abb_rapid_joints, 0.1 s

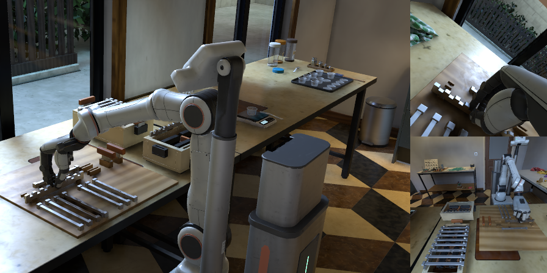R joints 1 -1 116 -8 28 -7, 634 10 45, 7 0 -100, 100 -2 7, 1, tips 22 55 176, 34 77 177, 10 78 178, -14 58 82, -30 59 75. Torso joints 237. Base. Camera -575 1061 867, 49 -79 -38, -83 -55 8
MoveAbsJ [1.1,-1.2,115.7,-7.5,28.3,-6.9], vmax, fine, tool0;
g_MoveTo 0.9;
Set_thumb [21.9,55.3,175.9];
Set_index [34.1,77.0,177.5];
Set_middle [9.8,78.0,178.1];
Set_ring [-14.1,57.9,82.5];
Set_little [-30.5,58.6,74.7];
Set_torso [236.6];
Set_base [0.0,0.0,0.0];

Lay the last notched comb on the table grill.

MoveAbsJ [2.3,-3.2,113.3,-7.2,33.4,-10.7], vmax, fine, tool0;
g_MoveTo 0.0;
Set_thumb [24.6,84.2,163.7];
Set_index [30.9,64.1,172.3];
Set_middle [8.1,62.4,170.3];
Set_ring [-14.6,58.3,81.6];
Set_little [-30.3,59.2,72.7];
Set_base [-0.1,-0.2,0.0];
